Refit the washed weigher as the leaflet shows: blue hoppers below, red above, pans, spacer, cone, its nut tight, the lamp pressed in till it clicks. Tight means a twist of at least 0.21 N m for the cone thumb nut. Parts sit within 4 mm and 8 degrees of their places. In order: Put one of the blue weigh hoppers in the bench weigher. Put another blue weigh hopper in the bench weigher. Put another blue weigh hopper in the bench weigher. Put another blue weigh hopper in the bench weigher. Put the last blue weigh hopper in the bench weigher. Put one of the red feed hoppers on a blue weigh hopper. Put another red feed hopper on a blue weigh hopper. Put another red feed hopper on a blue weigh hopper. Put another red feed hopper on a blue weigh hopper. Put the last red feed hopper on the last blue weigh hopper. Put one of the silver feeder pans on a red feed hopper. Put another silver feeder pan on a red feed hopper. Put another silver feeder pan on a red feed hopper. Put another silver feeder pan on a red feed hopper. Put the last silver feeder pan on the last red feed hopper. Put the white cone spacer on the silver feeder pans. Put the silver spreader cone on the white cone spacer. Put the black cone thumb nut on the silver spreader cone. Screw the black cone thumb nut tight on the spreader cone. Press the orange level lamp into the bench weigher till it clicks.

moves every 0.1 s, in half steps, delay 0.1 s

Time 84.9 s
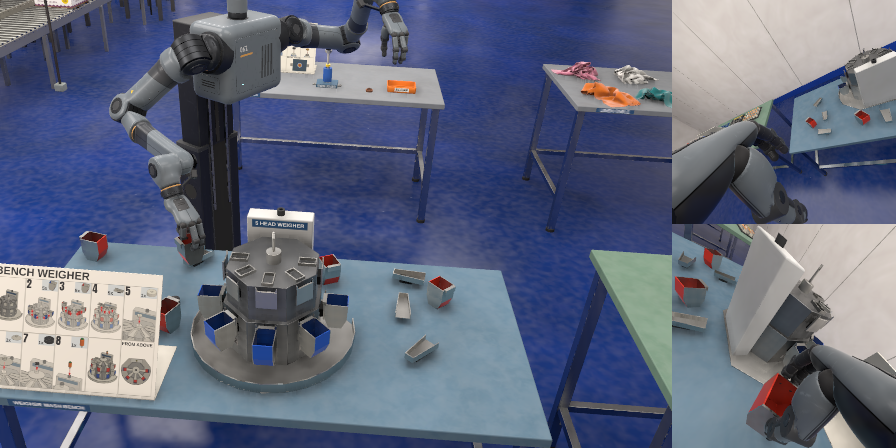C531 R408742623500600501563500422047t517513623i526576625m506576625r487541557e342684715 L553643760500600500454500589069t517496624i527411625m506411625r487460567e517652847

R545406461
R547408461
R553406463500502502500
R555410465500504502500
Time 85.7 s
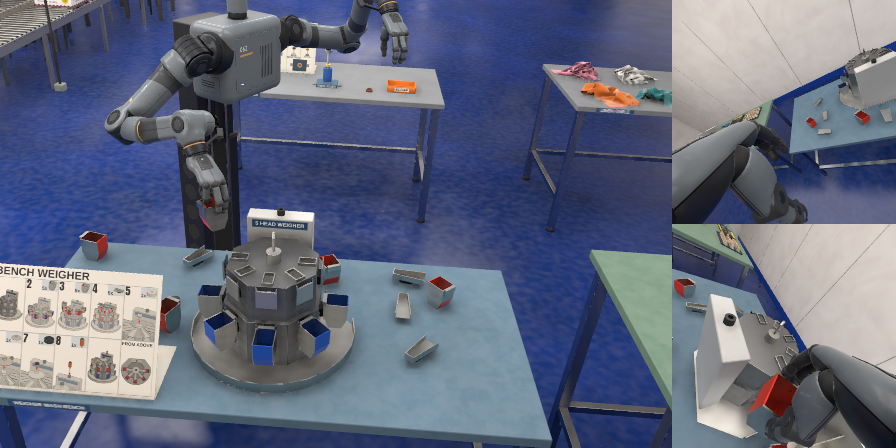C531 R431703607500600501557501418047t516513623i526576625m506576625r486542556e351684681 L552643760500600500454500589069t517496624i527411625m506411625r487460567e517652847

R587436472498524500500
R593448474498524500500
R601462474498524500500
R605474474498524500500
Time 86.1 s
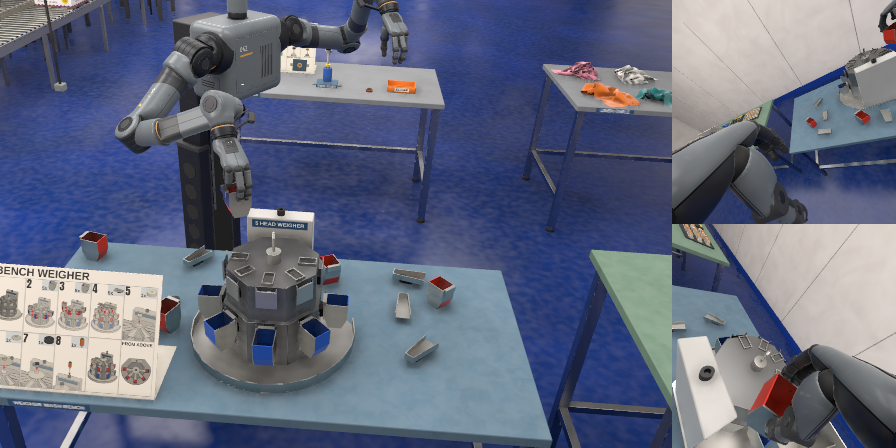C531 R446690602500600501544501410047t516513623i526576625m506576625r486542556e366681662 L553643760500600500454500589069t517496624i527411625m506411625r487460567e517652847

R607488475498526500500
R609500475498526500500
R609512477498524498500
R609520479498524498500
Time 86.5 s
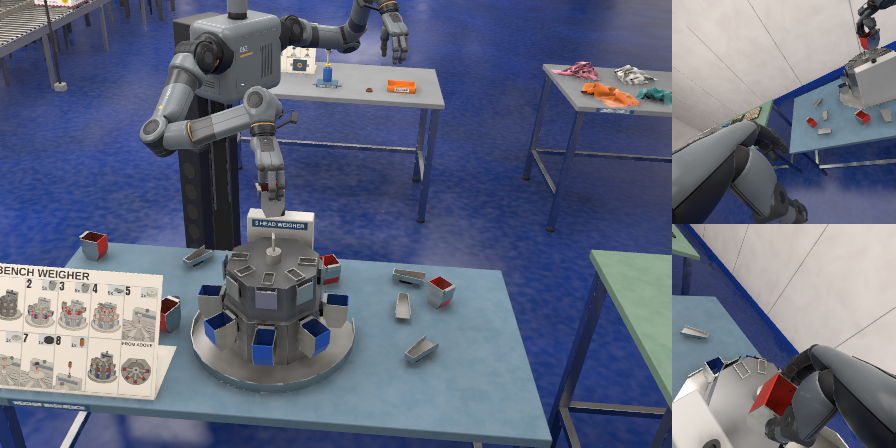C531 R471686595499600500523500403047t516513623i526576625m506576625r486542556e389676649 L553643760500600500454500589069t517496624i527411625m506411625r487460567e517652847

R605528478498522498500
R603536478498522498500
R601544478500520500500
R597550476500518500500
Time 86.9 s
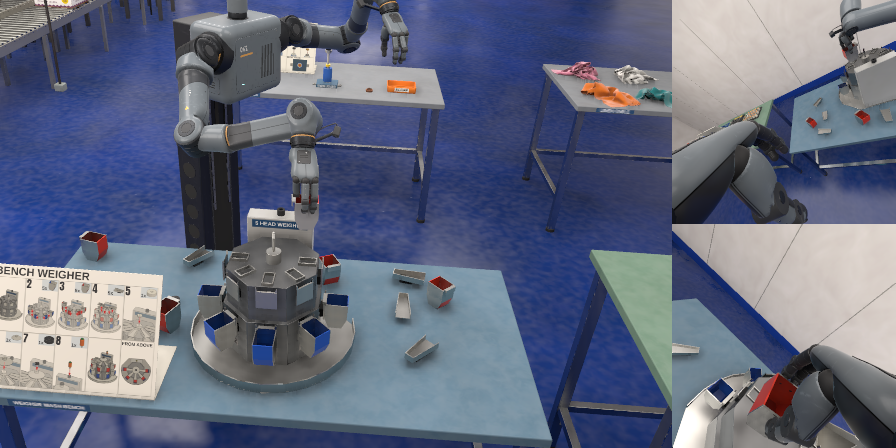C531 R494692590499600500505500400047t516513623i526576625m506576625r486542556e413674647 L553643760500600500454500589069t517496624i527411625m506411625r487460567e517652847

R587560474498512498500
R577570472
R555580469498500498500
R533586469
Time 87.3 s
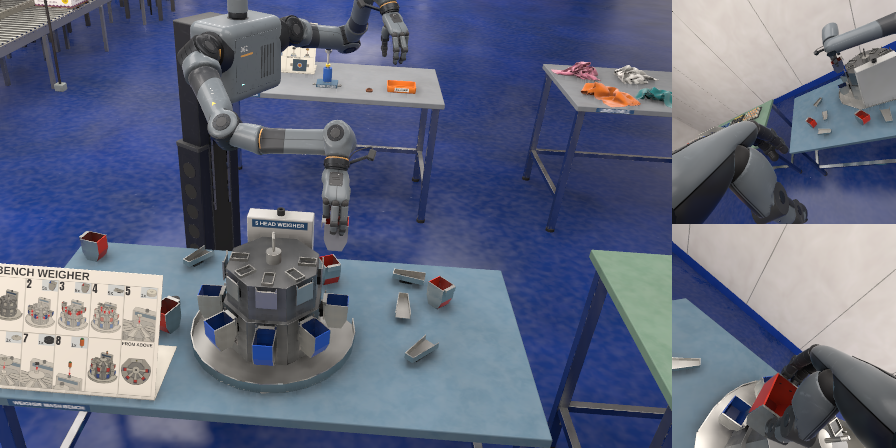C531 R513704583499600500495500400047t516513623i526576625m506576625r486542556e434669651 L553643760500600500454500589069t517496624i527411625m506411625r487460567e517652847

R511582474
R494570482t503521497r500501500
R490546490
R494522498
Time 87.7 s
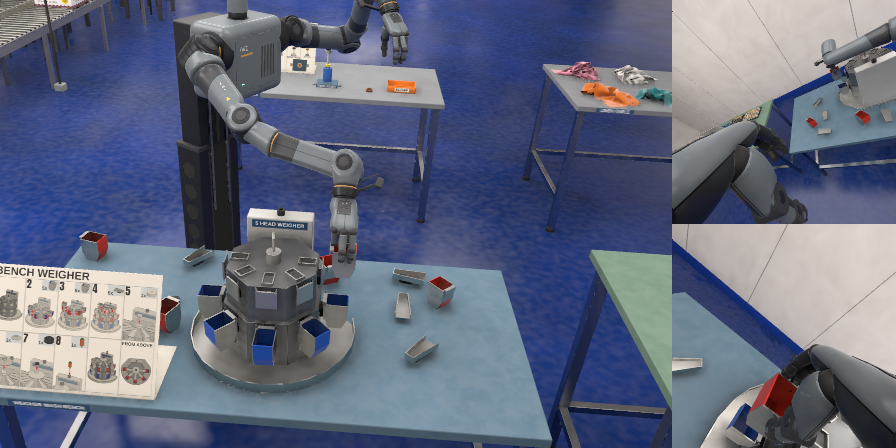C531 R516720577499600499495499400047t516513623i526576625m506576625r486543556e444667656 L553643760500600500454500589069t517496624i527411625m506411625r487460567e517652847

hold
hold
hold
hold
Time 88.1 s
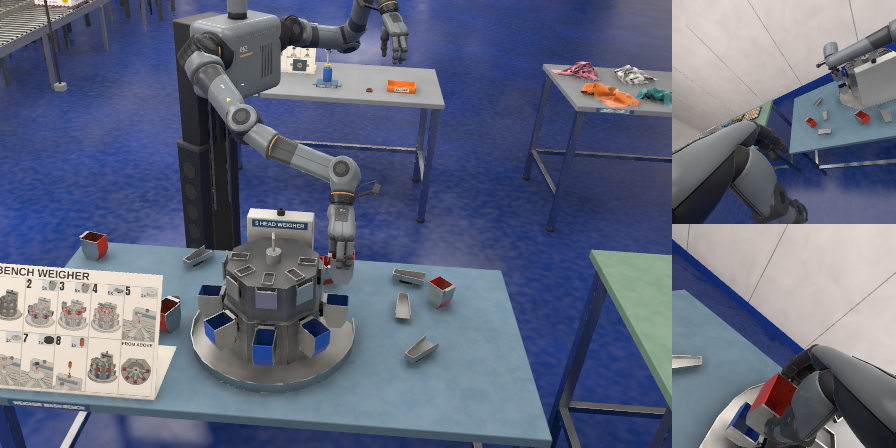C531 R516723577500600499495499400047t517513624i526576625m506576625r486543556e444667656 L553643760500600500454500589069t517496624i527411625m506411625r487460567e517652847

hold
hold
R500500502
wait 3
R482504496502500500500
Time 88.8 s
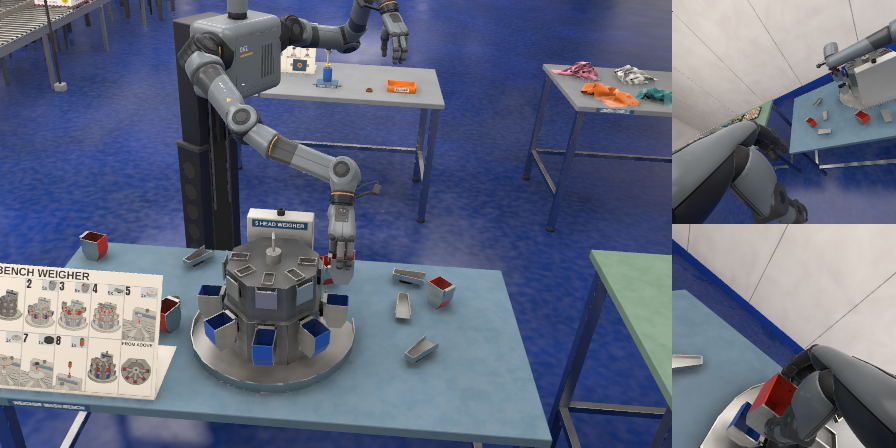C531 R516723577500600499495499400047t517513624i526576625m506576625r486543556e444668657 L553643760500600500454500589069t517496624i527411625m506411625r487460567e517652847

R468510491504500500500
R472516493
R484518498
R494522502t501521497m500489497
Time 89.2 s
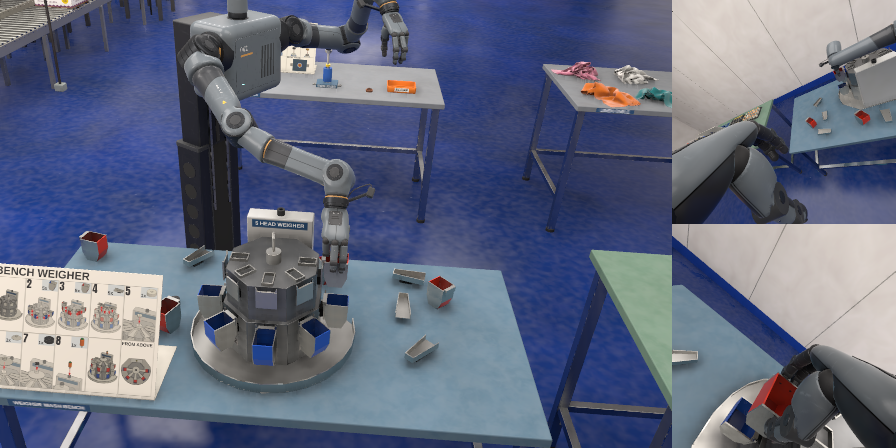C531 R511725576500600501495501400047t517513624i526576625m506576625r486543556e440670655 L553643760500600500454500589069t517496624i527411625m506411625r487460567e517652847

R500522502500500500500
R500522500
R500516500
hold
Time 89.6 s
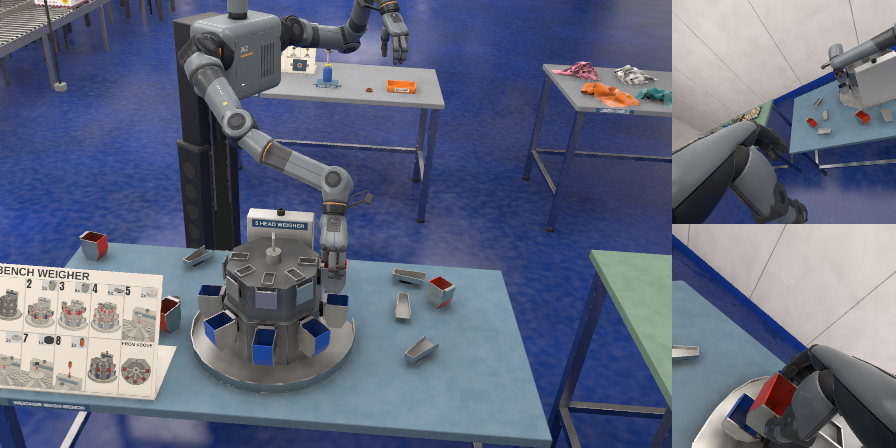C531 R511730576500600501495501400047t517513624i526576625m506576625r486543556e441671656 L553643761500600500454500589069t517496624i527411625m506411625r487460567e517652847

R500502500
hold
hold
hold
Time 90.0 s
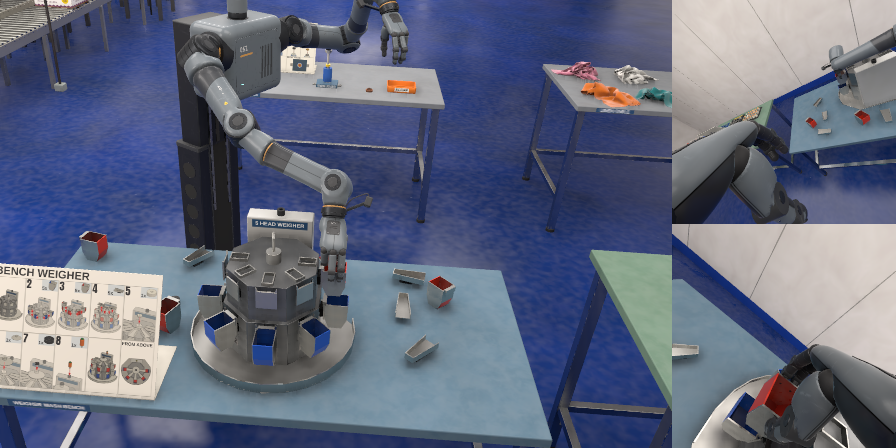C531 R511732576500600501495501400047t517513624i526576625m506576625r486543556e441671657 L553643760500600500454500589069t517496624i527411625m506411625r487460567e517652847

hold
R498496500
hold
hold
hold
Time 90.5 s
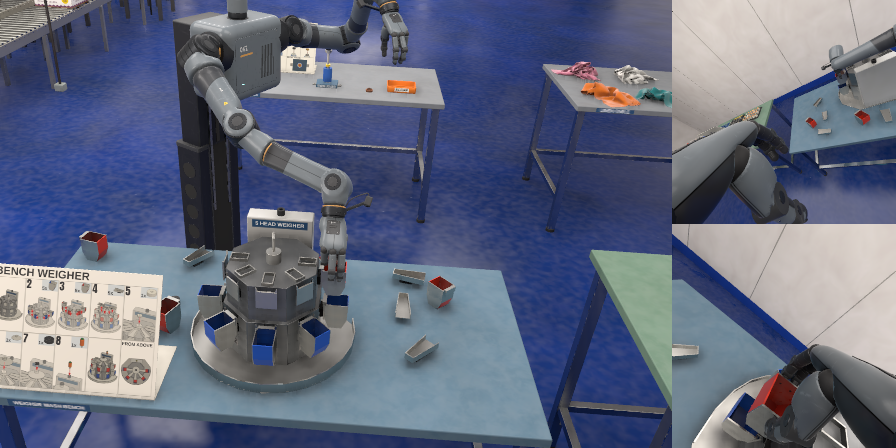C531 R511731576500600501495501400047t517513624i526576625m506576625r486543556e441671657 L553643760500600500454500589069t517496624i527411625m506411625r487460567e517652847

Rt500511499i500495499m500494498
R500496500t500499500i500499500m500499500
R500490500i500501500m500501500
R500482500t500499500i500502500m500502500e486496490
R498468500t500499500i500503500m500503500e480496484
R498456502500498500500t500498500i500503500m500503500e480498486
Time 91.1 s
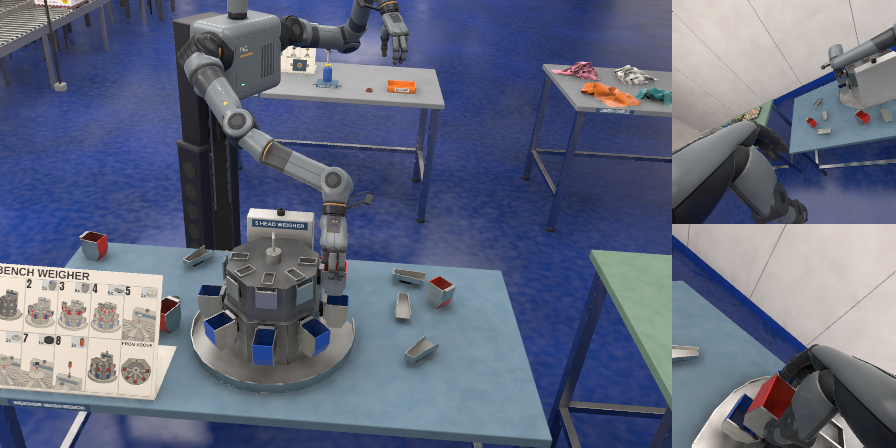C531 R511729576500600501495501400051t517510624i526577625m506577625r486543556e440670656 L553643760500600500454500589069t517496624i527411625m506411625r487460567e517652847

R510448518500484502500t500493500i501509500m500509500r500498504e474502485
R519446534500472504500t500493500i501510500m500511500r500497506
R519454544500466506500t500495500r500497506
R519462550500464506500r500499506
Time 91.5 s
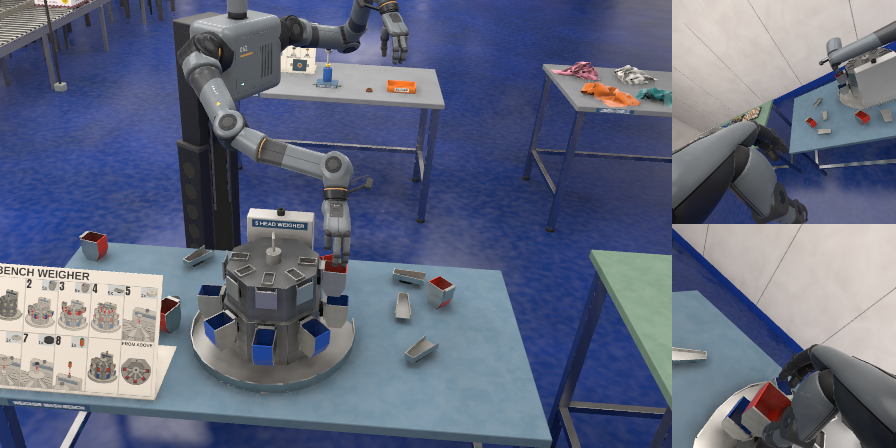C531 R513719579499600500506500400064t517505624i527585625m506585625r487541559e434671652 L553643760500600500454500589069t517496624i527411625m506411625r487460567e517652847

R513476554500464506500m500501500r500500505
R511486558500462504500
R505498558500462504500t500501500
R503508558500464506500
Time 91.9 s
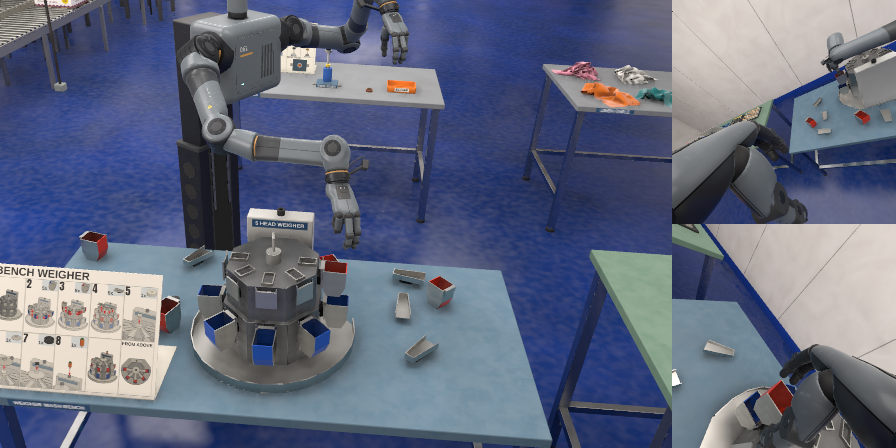C531 R516713589495600498530500405070t517503624i527589625m506590625r487540566e426674651 L553643760500600500454500589069t517496624i527411625m506411625r487460567e517652847

R499518554500464506500
R497522552498464504500
R497526552498464504500e462510497
R497526548498464504500
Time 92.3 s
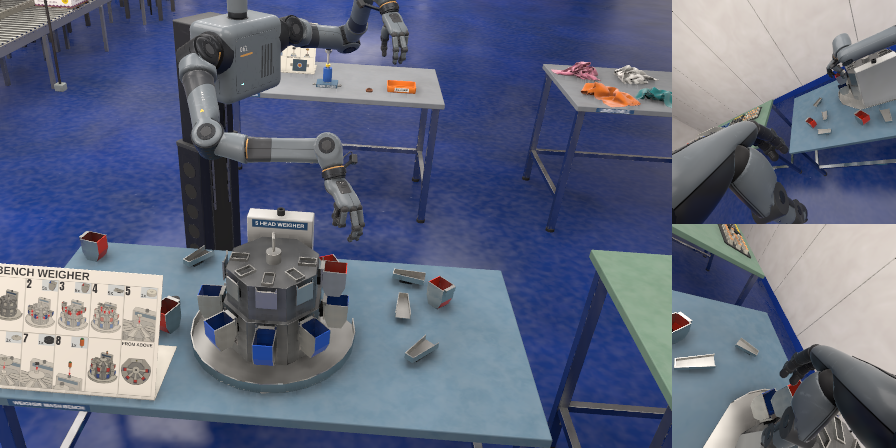C531 R516716603492599494558500418069t517504624i527589625m506590625r487540566e419678651 L553643760500600500454500589069t517496624i527411625m506411625r487460567e517652847

R495528546498464504500
R495530546498464504500
R495530544498464502500
R495532542496464502500
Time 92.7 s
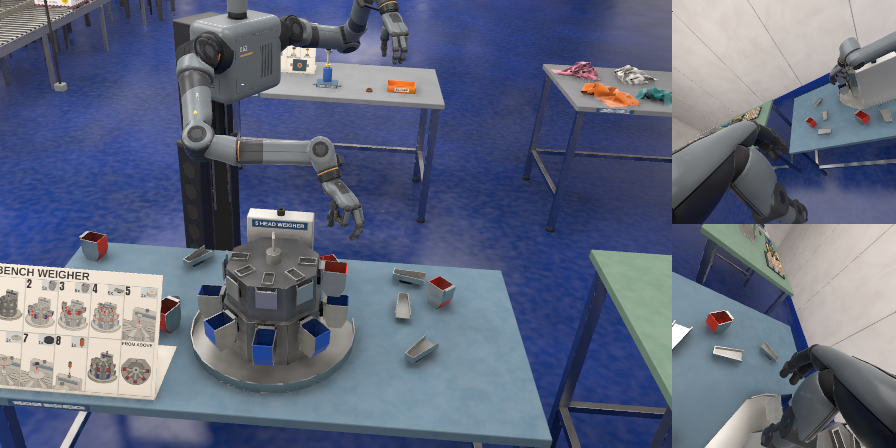C531 R515721612491599490575500434069t517504624i527589625m506590625r487540566e412680651 L553643760500600500454500589069t517496624i527411625m506411625r487460567e517652847

R493534542496464502500
R493536540496464502500
R493538538496464502500
R493542538496464502500
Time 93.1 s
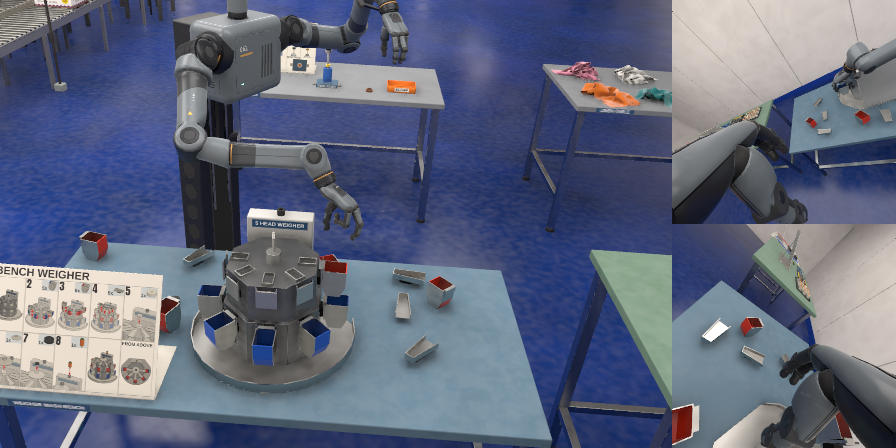C531 R514729622493598483592500460069t517504624i527589625m506590625r487540566e406681651 L553643760500600500454500589069t517496624i527411625m506411625r487460567e517652847

R491542536496464500500
R491544534496464500500
R489544534496462500500
R487546536496462500500
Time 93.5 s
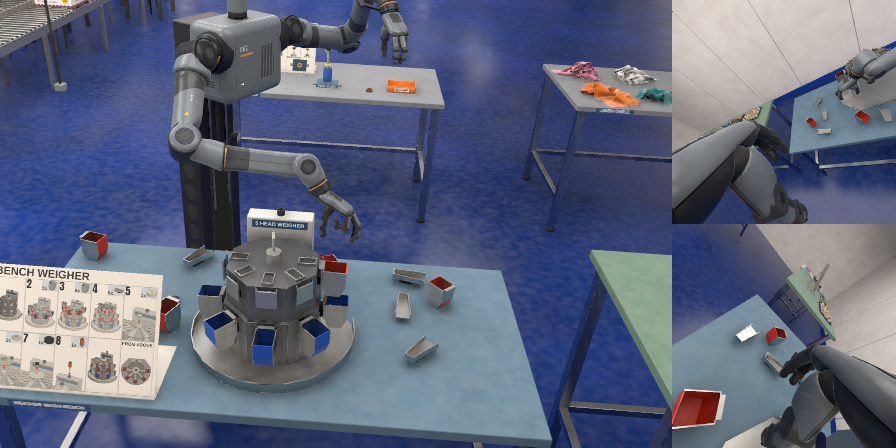C531 R513738629497598478599500487069t517504624i527589625m506589625r487540566e401682651 L553643760500600500454500589069t517496624i527411625m506411625r487460567e517652847

R487546538496464500500
R487546538496464500500
R483550538496464498500
R481552540496464498500
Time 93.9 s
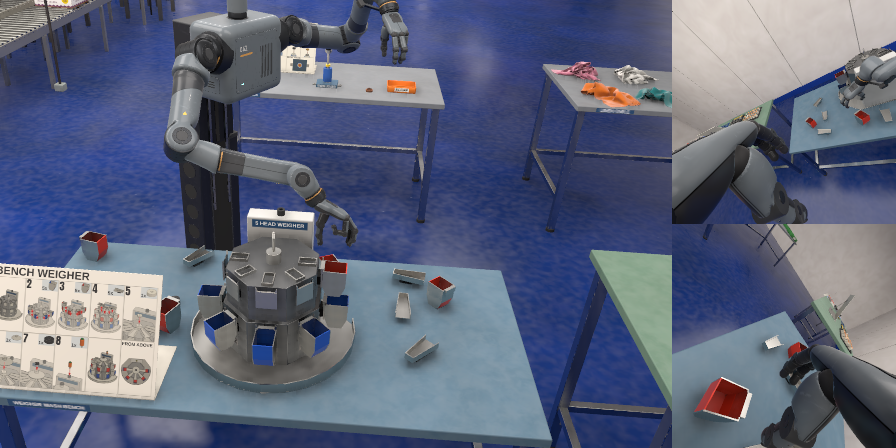C531 R510748637503597474599500514069t517504624i527589625m506589625r487540566e398681651 L553643760500600500454500589069t517496624i527411625m506411625r487460567e517652847

R483550538496466498500
R485542534496472498500
R490526520498484500500
R496510508500494500500
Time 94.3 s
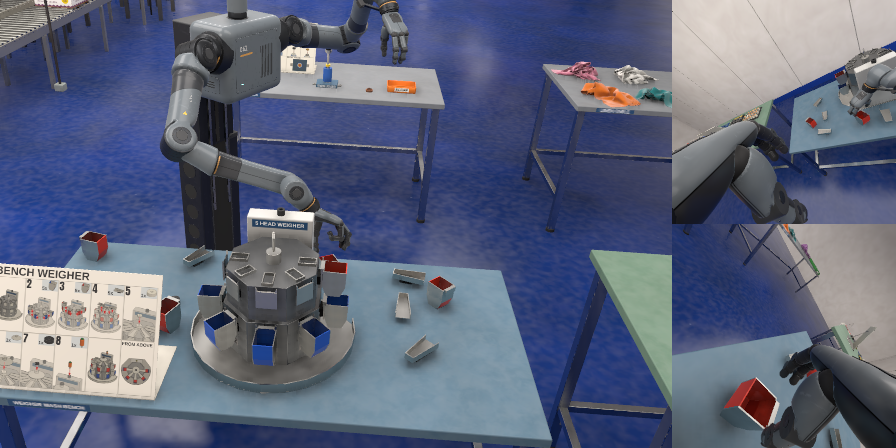C531 R507759645512595473592500538069t517504624i527589625m506589625r487540566e397681651 L553643760500600500454500589069t517496624i527411625m506411625r487460567e517652847

hold
hold
R502518496500502500500
R506540494
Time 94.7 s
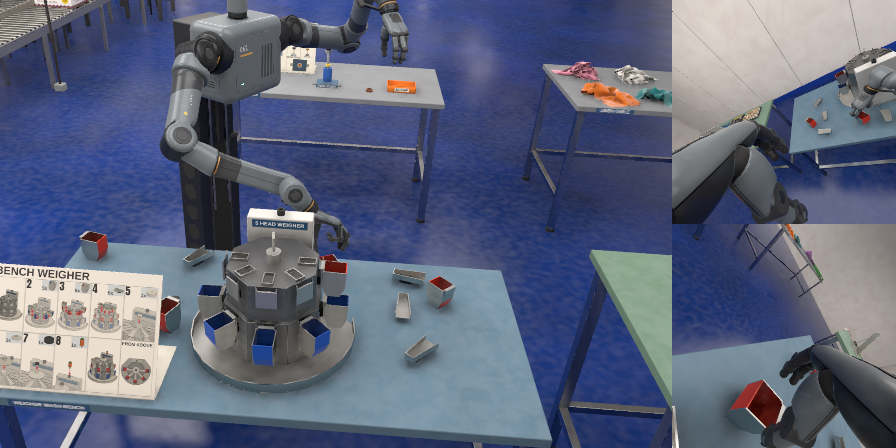C531 R507760646512595473591500541069t517504624i527589625m506589625r487540566e397680651 L553643760500600500454500589069t517496624i527411625m506411625r487460567e517652847

R504552498500502500500
R502550498
R498536500
R500520502500500500500
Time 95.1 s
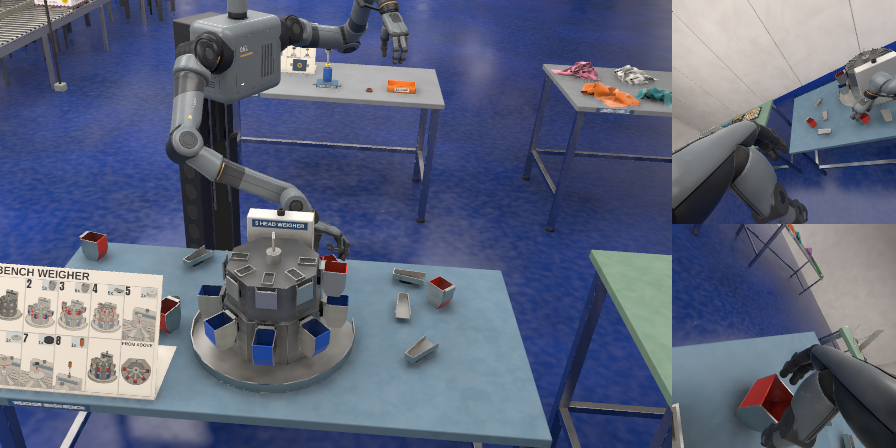C531 R507770645512596473592500539069t517504624i527589625m506589625r487540566e401685654 L553643760500600500454500589069t517496624i527411625m506411625r487460567e517652847

hold
hold
hold
Rt500505500i499494500m500494500
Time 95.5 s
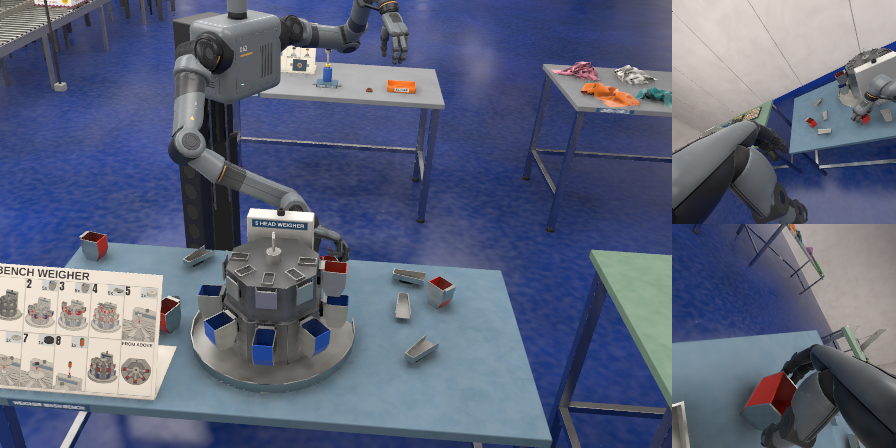C531 R507773645512596473592500539069t517504624i527589625m506589625r487540566e402686655 L553643760500600500454500589069t517496624i527411625m506411625r487460567e517652847

Rt500511500i499489500m500489500
Rt500512500i499488500m500488500
Rt500511500i499488500m500488500
Rt500510500i500499500m500495500
